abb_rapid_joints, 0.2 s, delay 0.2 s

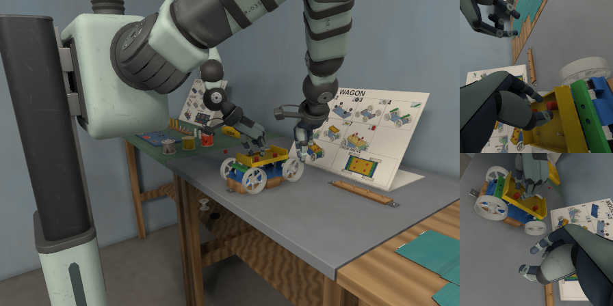R joints 140 47 13 125 7 -6 -84, 422 -200 142, 0 1 -100, 55 84 0, 13, tips 12 21 105, 13 57 105, 5 37 62, -9 34 55. L joints 119 1 46 124 30 39 -48, 417 -23 109, 33 16 -93, -50 87 -2, 9, tips 13 -24 104, 13 -55 105, 6 -36 62, -9 -34 55. Torso joints 757. Base. Camera -120 -728 374, 51 81 -28, 84 -54 -4
T_ROB_R: MoveAbsJ [140.4,47.4,12.5,125.0,7.0,-5.5,-83.6], vmax, fine, tool0;
T_ROB_R: g_MoveTo 13.1;
T_ROB_R: Set_thumb [12.4,21.3,104.7];
T_ROB_R: Set_index [13.0,57.2,105.3];
T_ROB_R: Set_middle [5.2,36.8,61.9];
T_ROB_R: Set_ring [-8.5,33.7,55.1];
T_ROB_L: MoveAbsJ [118.9,1.3,46.3,124.5,29.7,38.9,-47.5], vmax, fine, tool0;
T_ROB_L: g_MoveTo 9.0;
T_ROB_L: Set_thumb [12.7,-23.8,104.4];
T_ROB_L: Set_index [12.5,-54.7,105.3];
T_ROB_L: Set_middle [5.6,-36.1,62.5];
T_ROB_L: Set_ring [-8.7,-34.2,55.3];
Set_torso [757.3];
Set_base [0.0,0.0,0.0];

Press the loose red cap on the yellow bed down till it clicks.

T_ROB_R: MoveAbsJ [140.4,47.4,12.5,125.0,6.9,-5.5,-83.6], vmax, fine, tool0;
T_ROB_R: g_MoveTo 13.0;
T_ROB_R: Set_thumb [12.1,21.4,104.6];
T_ROB_R: Set_index [12.5,56.6,105.5];
T_ROB_R: Set_middle [5.2,36.8,62.0];
T_ROB_R: Set_ring [-8.5,33.7,54.8];
T_ROB_L: MoveAbsJ [117.7,1.8,46.4,124.2,29.8,39.5,-48.5], vmax, fine, tool0;
T_ROB_L: g_MoveTo 2.2;
T_ROB_L: Set_thumb [12.7,-27.8,104.4];
T_ROB_L: Set_index [13.5,-49.7,105.3];
T_ROB_L: Set_middle [5.5,-36.2,62.7];
T_ROB_L: Set_ring [-8.7,-34.2,55.4];
Set_base [0.0,0.1,0.0];
